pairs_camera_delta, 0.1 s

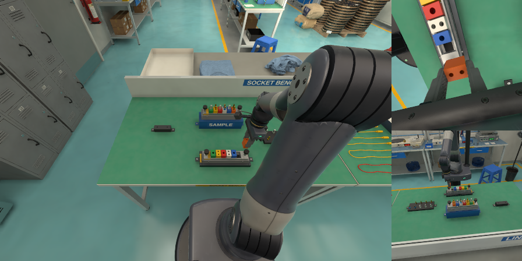R 240 51 691, -8 67 74, -1 -74 67, 33. Base. Head 0 52. Camera 713, 0 -62 -78

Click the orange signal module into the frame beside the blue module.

position x=-21 y=+21 z=-2 rotation rx=-1.2 ry=-0.5 rz=+1.1 grip=-33 | base forward=+0 left=+0 turn_left=+0.0
